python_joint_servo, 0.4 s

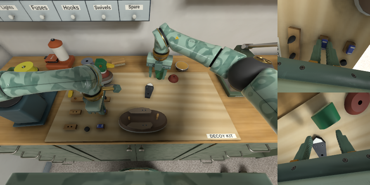R joints 80 15 -79 67 -143 110 28, 562 -95 66, 0 -1 -100, -23 -97 1, 57. L joints 77 43 -91 120 103 -103 20, 377 163 36, -1 1 -100, -100 -1 1, 13. Torso joints 362. Base. Head 0 54. Camera 131 0 509, 59 0 -81, 0 -100 0
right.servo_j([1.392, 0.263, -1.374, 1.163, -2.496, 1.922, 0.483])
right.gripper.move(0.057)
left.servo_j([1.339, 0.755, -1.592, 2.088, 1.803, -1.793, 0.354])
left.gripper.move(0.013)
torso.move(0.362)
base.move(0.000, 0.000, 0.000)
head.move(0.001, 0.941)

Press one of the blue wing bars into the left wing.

right.servo_j([1.392, 0.264, -1.373, 1.163, -2.496, 1.921, 0.482])
left.servo_j([1.441, 0.681, -1.597, 2.114, 1.912, -1.846, 0.470])
left.gripper.move(0.000)
head.move(0.003, 0.942)
